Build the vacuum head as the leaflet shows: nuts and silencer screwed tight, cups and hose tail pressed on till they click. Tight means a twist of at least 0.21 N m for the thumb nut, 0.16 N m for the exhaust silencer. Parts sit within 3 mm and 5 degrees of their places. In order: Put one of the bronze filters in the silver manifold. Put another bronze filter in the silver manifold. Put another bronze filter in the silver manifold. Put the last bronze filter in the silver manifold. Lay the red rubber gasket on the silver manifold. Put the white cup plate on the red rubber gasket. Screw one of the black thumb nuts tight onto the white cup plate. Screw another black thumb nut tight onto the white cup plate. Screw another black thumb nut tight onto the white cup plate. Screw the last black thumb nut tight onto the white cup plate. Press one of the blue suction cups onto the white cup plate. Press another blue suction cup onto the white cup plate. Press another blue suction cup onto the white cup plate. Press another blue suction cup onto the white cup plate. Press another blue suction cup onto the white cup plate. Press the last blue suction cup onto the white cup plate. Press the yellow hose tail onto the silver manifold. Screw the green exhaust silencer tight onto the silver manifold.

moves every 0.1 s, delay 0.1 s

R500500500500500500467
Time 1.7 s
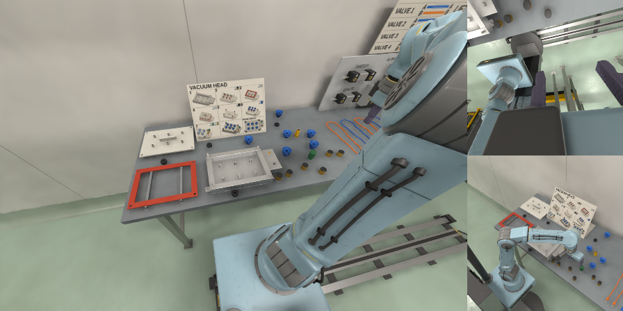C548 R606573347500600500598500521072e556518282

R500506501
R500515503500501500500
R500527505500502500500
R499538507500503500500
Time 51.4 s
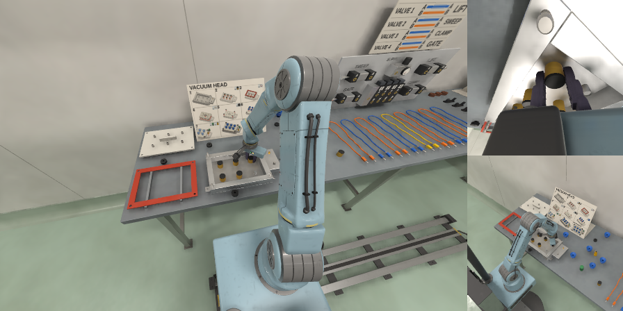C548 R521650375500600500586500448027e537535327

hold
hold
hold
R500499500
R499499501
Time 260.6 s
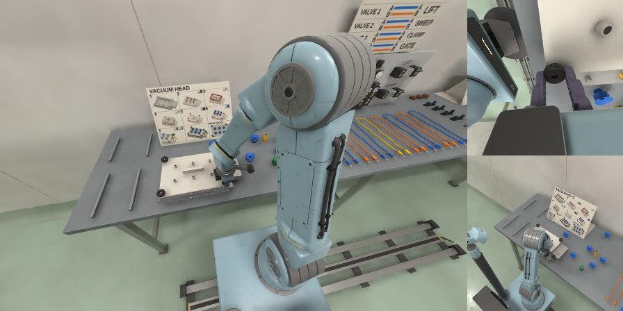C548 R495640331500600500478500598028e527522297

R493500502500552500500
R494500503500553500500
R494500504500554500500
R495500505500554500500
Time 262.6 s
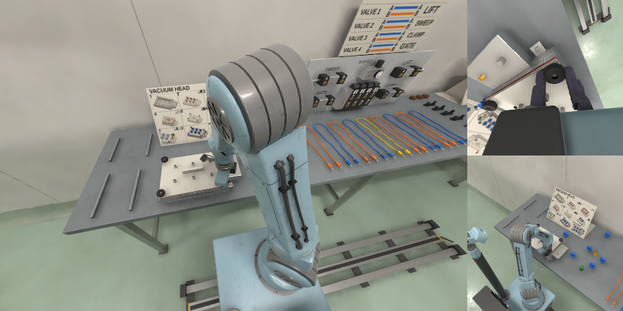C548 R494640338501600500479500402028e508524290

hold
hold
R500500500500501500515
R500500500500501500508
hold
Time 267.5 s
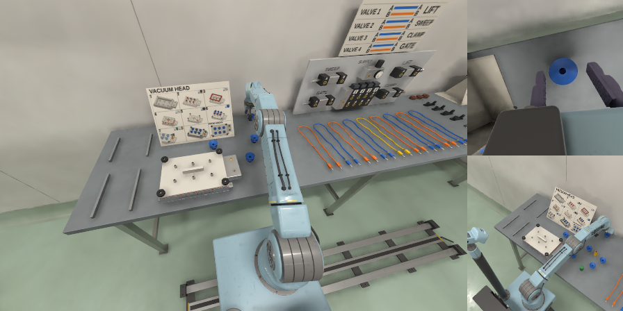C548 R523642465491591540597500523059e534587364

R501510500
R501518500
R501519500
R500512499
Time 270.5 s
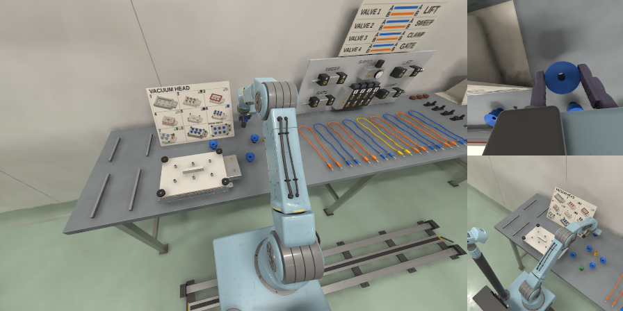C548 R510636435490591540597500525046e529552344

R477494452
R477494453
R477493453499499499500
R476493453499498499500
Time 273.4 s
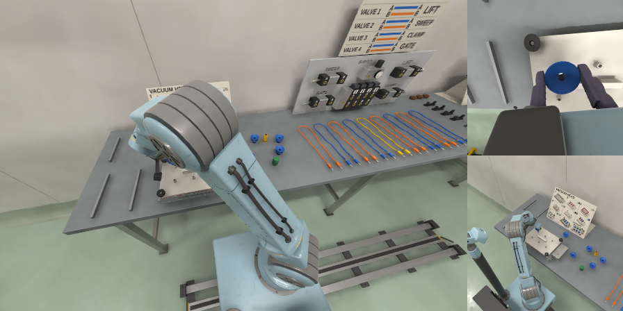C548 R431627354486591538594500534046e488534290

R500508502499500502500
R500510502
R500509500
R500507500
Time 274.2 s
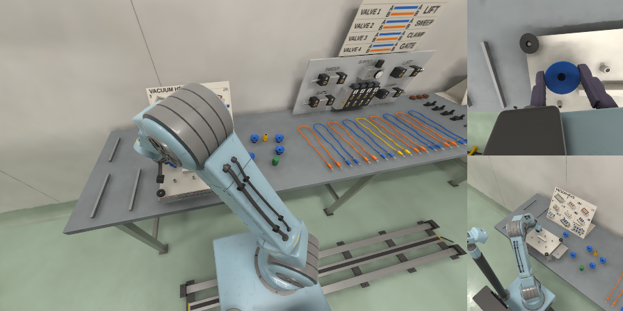C548 R431633355485591537594502534046e486536293

R500506500
R500507500
R500507500
hold
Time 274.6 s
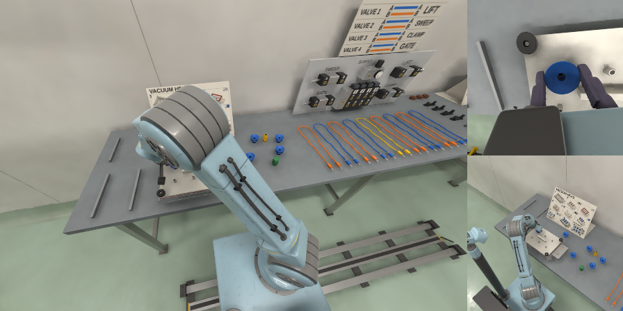C548 R431635355485591538594502534046e484537293

R500505501499500500500
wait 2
R500502501
R500499501
hold
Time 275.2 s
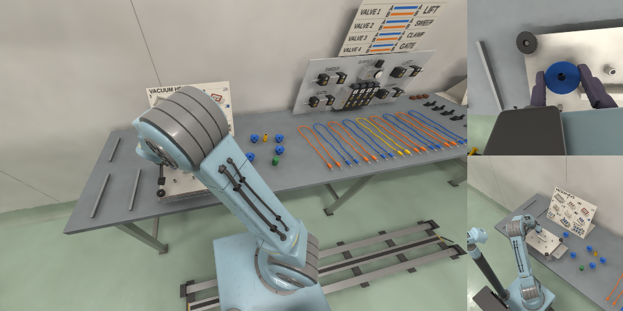C548 R431635355485591538594502534046e485537293

R500498501
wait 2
R500498501500500500515
R500498501500500500506
hold
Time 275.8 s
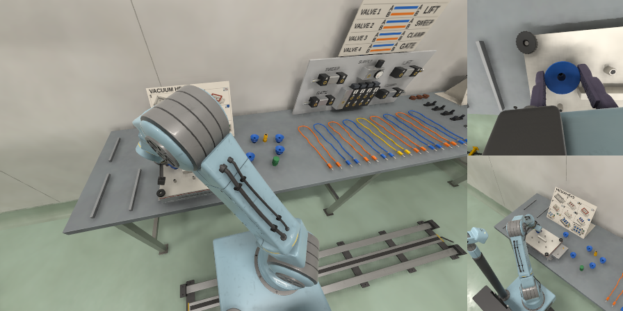C548 R431635355485592537594502534048e485537293

hold
R500499500
R499498500
R499493500
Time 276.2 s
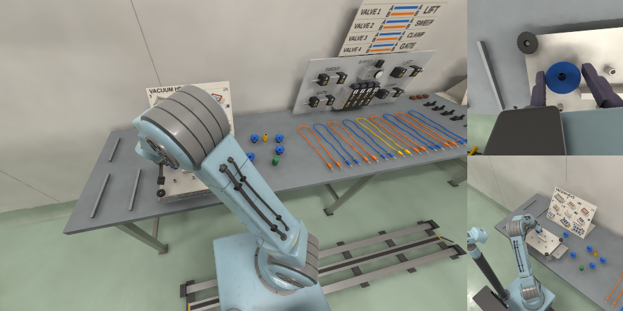C548 R430635355485592537594502534052e485537293

R499485499
R506480506498500499500
R517480519495500498500
R527487531492501497500
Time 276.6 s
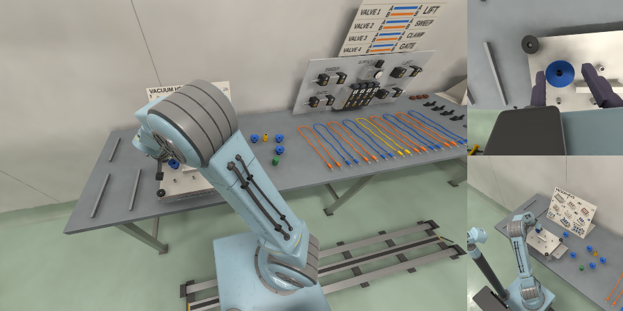C548 R432628357486592535594502534052e488535293

R531498535491501497500
R532506538491501497507
R533509539491502496500
R533510537491502496500
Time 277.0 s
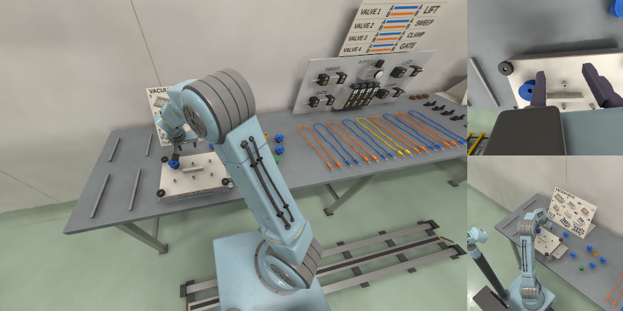C548 R448628374492597522595501531059e496537309

R533510537490501497500
R533512537490501497500
R532514537491501496500
R528518532492501497500
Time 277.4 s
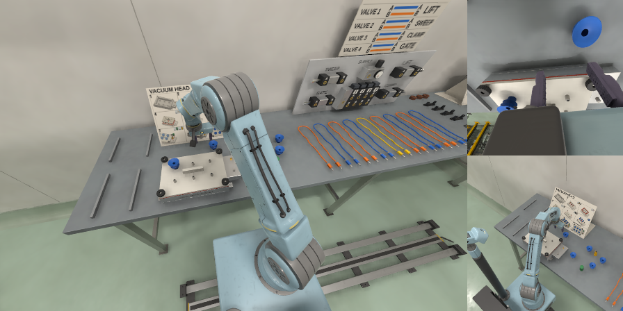C548 R462633391498600507595500530059e500544325

R521521523494501498500
R512520513496501498500
R504515506
R501509501
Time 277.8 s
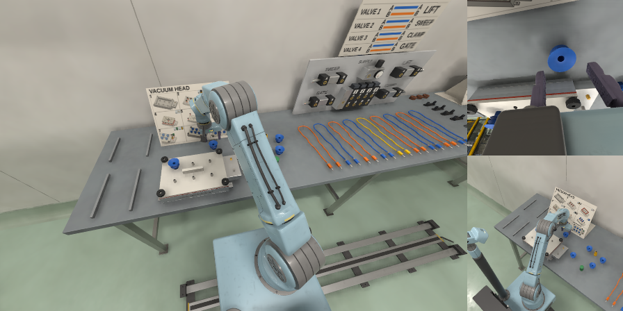C548 R468641397500600500596500529059e501552333

R501505500
R500503500
hold
hold
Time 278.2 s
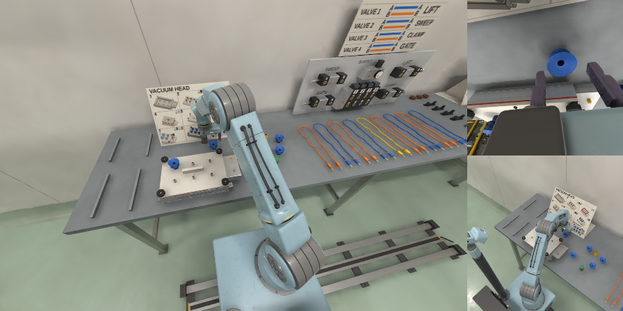C548 R468643397500600500596500529059e500552334

hold
R500509500
R501518499
R501519499
R501512500
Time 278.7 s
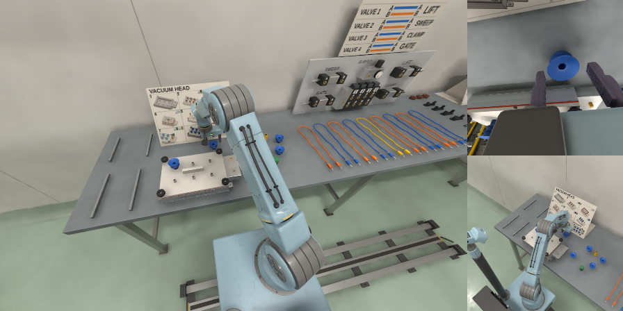C548 R468647397500600500596500529059e500554335

R501507500
R501503501
R501500500
R501500500
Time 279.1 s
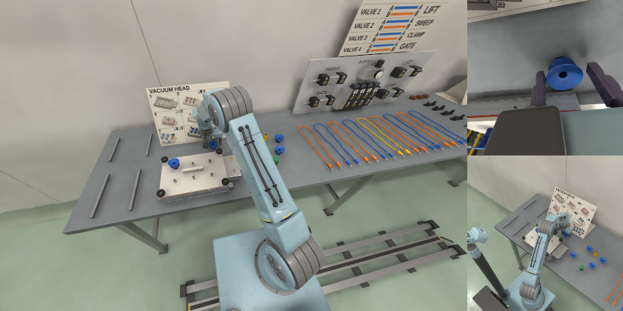C548 R469650397500600500596500529059e500555336

hold
R500500500499500500480
hold
hold
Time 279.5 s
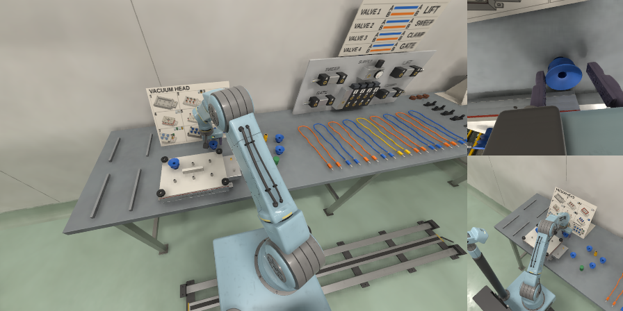C548 R469650397500600500596500529057e500555336

hold
hold
hold
hold
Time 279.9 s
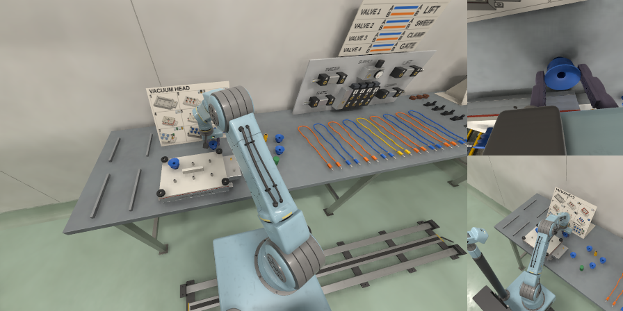C548 R469650397500600500596500529046e500555336

R501500501500500501490
hold
R500500500
hold
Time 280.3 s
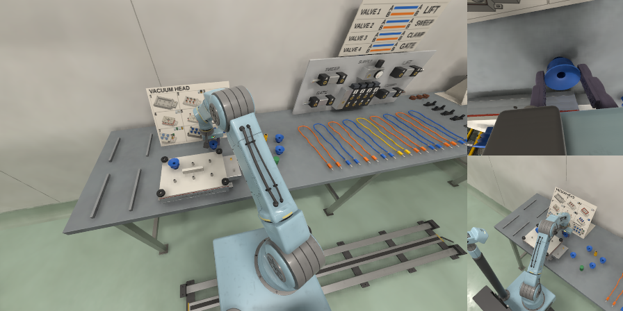C548 R469650398499600500596501529046e500555337

hold
hold
R500490500
R499479498
R495469489
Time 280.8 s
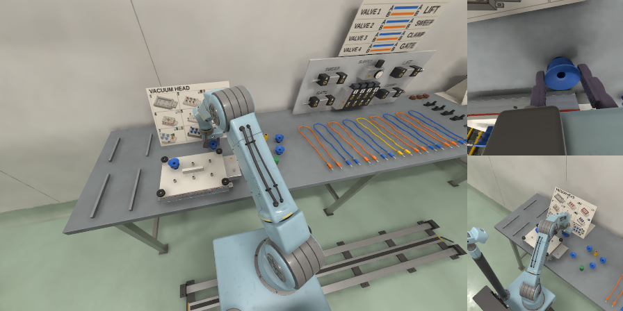C548 R469647397499600500596501528046e501553335

R489465479
R483468469500500499500
R479476462
R477483458
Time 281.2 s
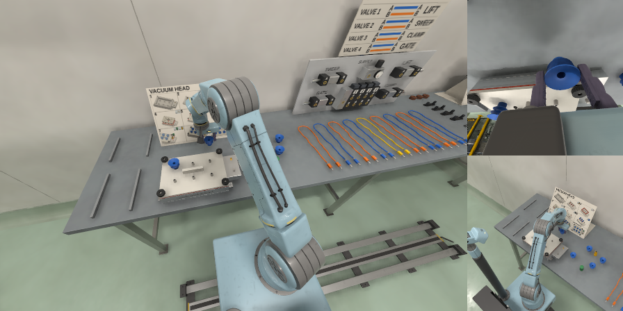C548 R463634387500600500596500528046e500543323

R477486457500501500500
R476488456
R476488455
R477488456
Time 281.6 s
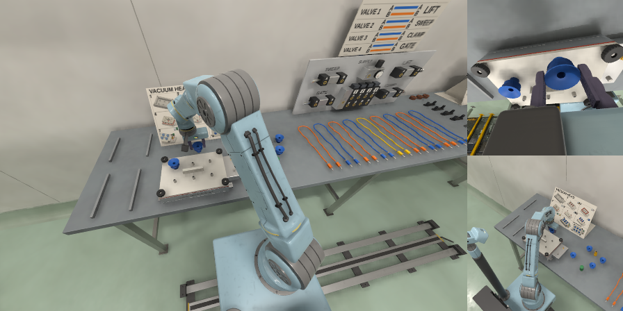C548 R453628368500600500596500527046e498536311

R477488457
R476488456
R476490456
R478496458
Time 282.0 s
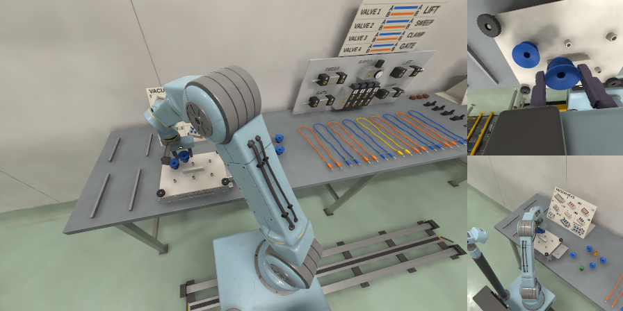C548 R444623351500600500596500527046e497533303

R480503463499501500500
R486509475
R494513489500500500500
R499511497
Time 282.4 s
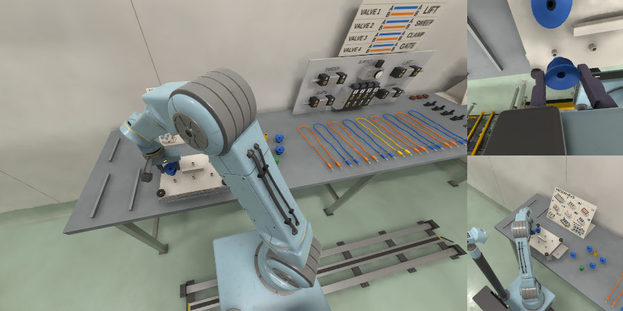C548 R435624335500600500596500527046e494532296

R500506500
R500502500
R500501500
hold
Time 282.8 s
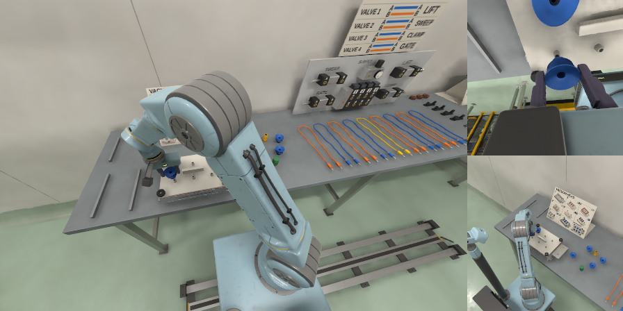C548 R435627334500600500596500527046e493533296

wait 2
R500505500
R500510500
R500511500
R500509500
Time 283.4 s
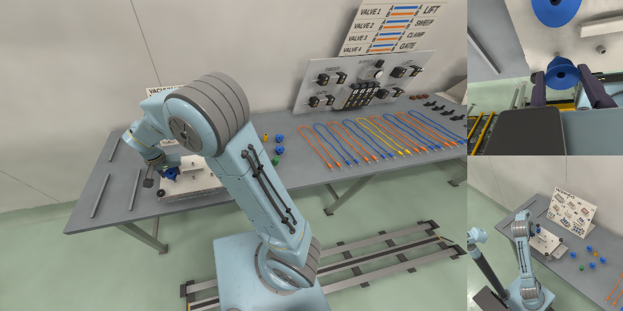C548 R435630334500600500596500527046e492534297

R500508500
R500506500
R500506500
R500506500
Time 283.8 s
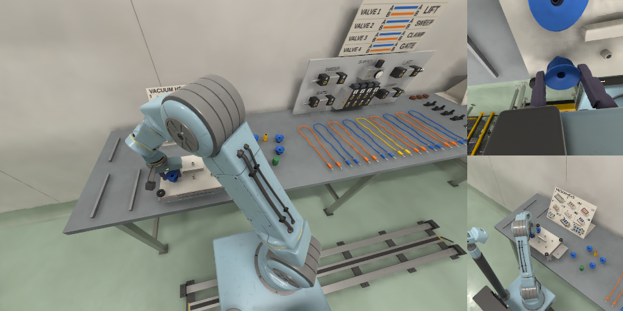C548 R435633334500600500596500527046e490535298

R500507500
R500507500
R500507500
R500506500
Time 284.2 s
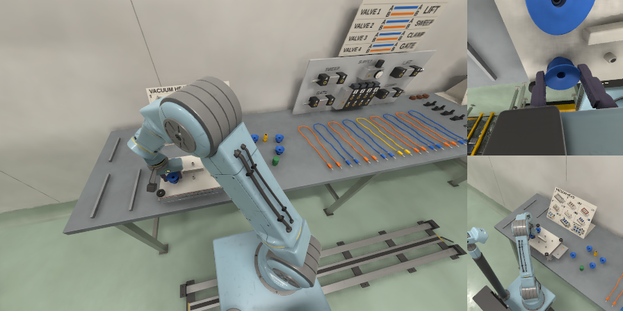C548 R435636335500600500596500527046e489536299

hold
hold
R500502500
R500499500
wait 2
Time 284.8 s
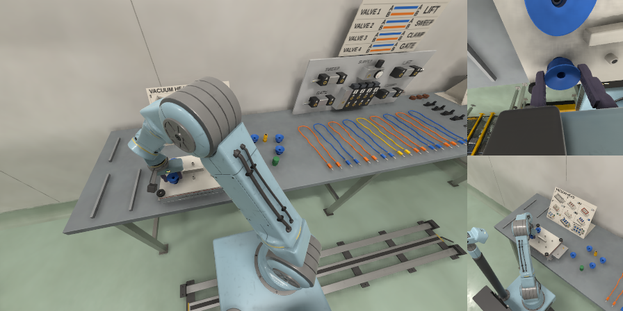C548 R435636334500600500596500527046e490536299

R499499500500500500515
R500499500500500500506
R500499500
hold
R500499500
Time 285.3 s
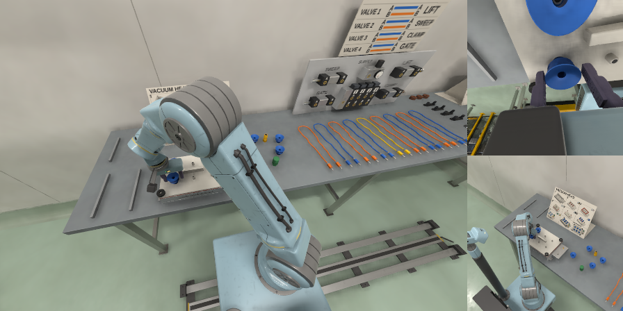C548 R435636334500600500596500527052e490536299

R499499500
R498497499
R498490499
R502481501
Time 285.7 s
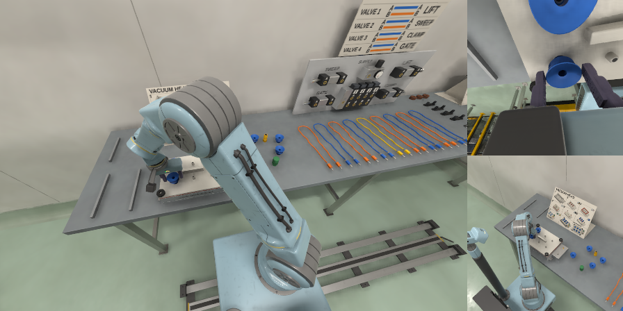C548 R435634334500600500596500527052e490535298

R515478508
R529480515500499500500
R539488520
R544498521
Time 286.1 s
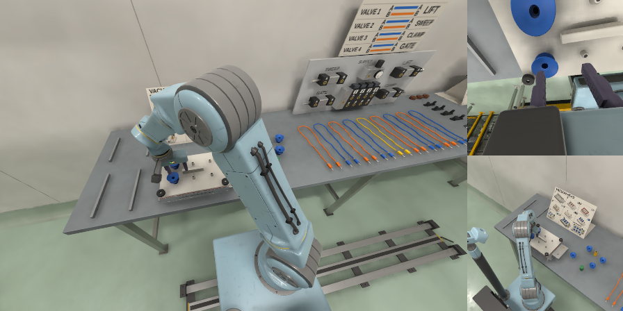C548 R445626340500600500596500528052e499530298

R546504523500499500500
R547505523
R545505523500499499500
R545506523500499499507
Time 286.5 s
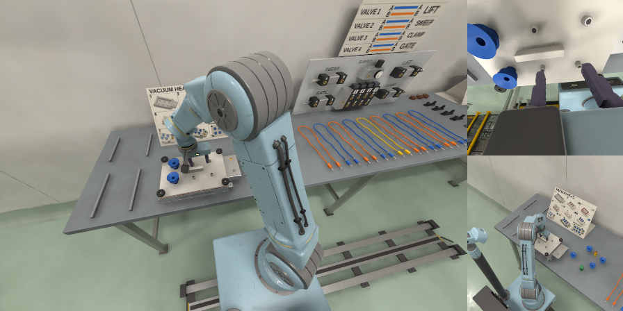C548 R463627348499600500596501529052e506528300

R546506523500499500500
R546505522
R546506522500499500500
R545506523
